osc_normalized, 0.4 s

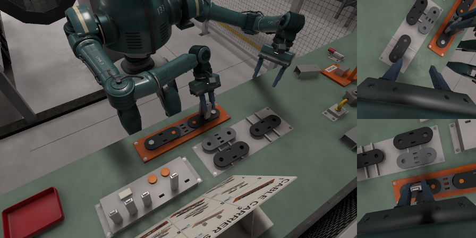R 416 94 110, 40 1 -92, 0 -100 -1, 25. L 467 315 188, 13 -36 -92, -94 -34 0, 70. Base. Camera 861 -312 746, -55 33 -77, 52 85 -1

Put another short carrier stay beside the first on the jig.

[-0.005, -0.002, -0.045, 0.000, 0.000, 0.000, 0.74, 0.000, 0.000, 0.000, 0.000, 0.000, 0.000, -0.27, 0.000, 0.000, 0.000]
